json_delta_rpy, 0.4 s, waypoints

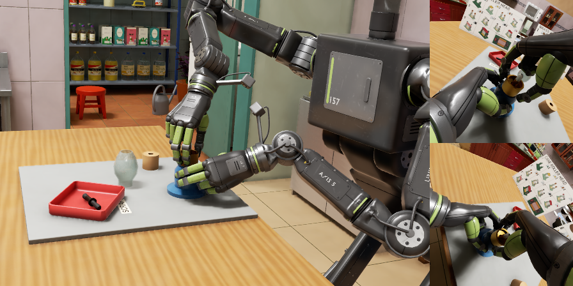R 475 -94 96, 0 -1 -100, 85 53 0, 46, tips 15 16 124, 24 77 125, 6 77 125, -10 40 66, -21 39 59. L 475 -87 53, 30 -81 -50, -94 -34 0, 52, tips 16 -13 125, 24 -81 125, 6 -79 125, -10 -43 56, -22 -42 51. Base. Camera 1033 852 459, -52 -80 -29, -85 53 7

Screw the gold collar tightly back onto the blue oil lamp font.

{"right": {"position": {"x": 1.1, "y": -0.7, "z": 0.9}, "rotation": {"roll": 0.1, "pitch": 0.1, "yaw": 18.0}, "thumb": {"thumb_x": -0.1, "thumb_y": 0.3, "thumb_z": 0.0}, "index": {"index_x": 0.0, "index_y": 0.4, "index_z": 0.0}, "middle": {"middle_x": 0.0, "middle_y": -0.1, "middle_z": 0.0}, "ring": {"ring_x": 0.0, "ring_y": -0.1, "ring_z": 0.0}, "little": {"little_x": 0.4, "little_y": -0.2, "little_z": 0.1}}, "left": {"position": {"x": 0.4, "y": 0.4, "z": 0.1}, "rotation": {"roll": -0.1, "pitch": 0.2, "yaw": 0.0}, "grip": 0.38, "thumb": {"thumb_x": 4.4, "thumb_y": -39.2, "thumb_z": -11.1}, "index": {"index_x": -1.2, "index_y": 19.8, "index_z": -2.9}, "middle": {"middle_x": -0.8, "middle_y": 17.7, "middle_z": -5.0}, "ring": {"ring_x": 0.2, "ring_y": 0.6, "ring_z": 0.2}, "little": {"little_x": 0.6, "little_y": 0.4, "little_z": 0.2}}, "base": {"forward": -0.1, "left": 0.0, "turn_left": 0.0}}
